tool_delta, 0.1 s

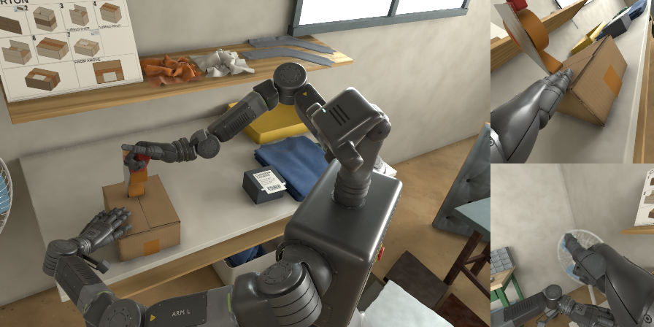R -222 672 808, -46 42 -78, -86 -44 27, 0, tips 66 94 79, 22 44 73, 5 42 70, -12 44 73, -30 52 82. L -296 957 828, 14 90 41, -29 44 -85, 31, tips 55 -104 74, 27 -145 95, 4 -154 101, -17 -145 98, -40 -123 85. Base. Camera 1805, 6 60 80, 99 -10 0

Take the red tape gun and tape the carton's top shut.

R500499501500501501500t498501500i500500497m500500496r500501498l500500498 L501501503499501500499t499500500i500501501m500502502r499499498l500500500 B500500500
